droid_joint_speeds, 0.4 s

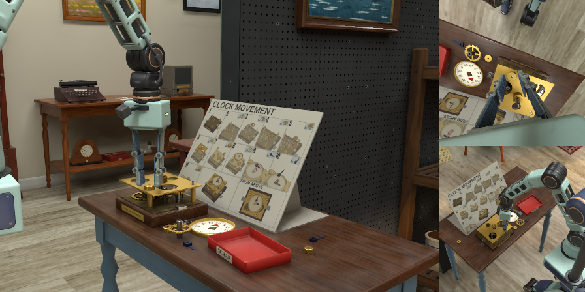R joints -21 26 -1 118 1 35 158, 431 142 110, 1 0 -100, -65 76 0, 33. Torso joints 331. Base. Camera -32 -847 395, 55 81 -19, 83 -56 1

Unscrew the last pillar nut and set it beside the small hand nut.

[0.00, 0.04, 0.00, 0.00, 0.00, -0.04, 0.00, 0.76, 0.000, 0.000, 0.000, 0.000]
